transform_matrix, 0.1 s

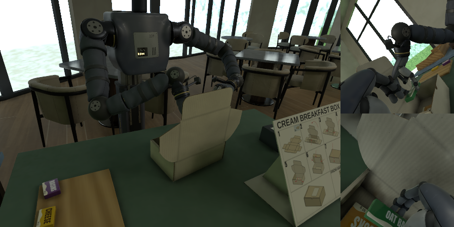R 509 -3 896, -1 -1 -100, 100 7 -1, 29, tips 15 22 124, 24 66 125, 7 66 125, -10 43 56, -22 42 51. L 420 180 941, 26 -66 -71, -26 66 -71, 27, tips 15 -26 124, 24 -67 125, 7 -68 125, -10 -40 66, -22 -39 60. Base. Camera 1042 -454 1311, -75 49 -44, 53 85 3
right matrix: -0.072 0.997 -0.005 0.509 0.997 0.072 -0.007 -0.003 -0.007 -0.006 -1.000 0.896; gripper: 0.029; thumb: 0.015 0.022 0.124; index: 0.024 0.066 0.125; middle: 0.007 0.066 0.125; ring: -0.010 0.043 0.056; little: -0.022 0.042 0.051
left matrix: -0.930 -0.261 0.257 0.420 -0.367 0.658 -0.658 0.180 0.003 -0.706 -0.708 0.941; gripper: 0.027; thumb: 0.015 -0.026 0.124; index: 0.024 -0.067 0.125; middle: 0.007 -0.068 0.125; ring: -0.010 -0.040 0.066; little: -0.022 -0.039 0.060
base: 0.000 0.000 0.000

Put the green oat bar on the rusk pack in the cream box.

right matrix: -0.072 0.997 -0.003 0.509 0.997 0.072 -0.003 0.015 -0.002 -0.003 -1.000 0.866; gripper: 0.014; thumb: 0.016 0.035 0.122; index: 0.023 0.061 0.124; middle: 0.006 0.061 0.123; ring: -0.010 0.044 0.056; little: -0.021 0.042 0.051
left little: -0.021 -0.039 0.059
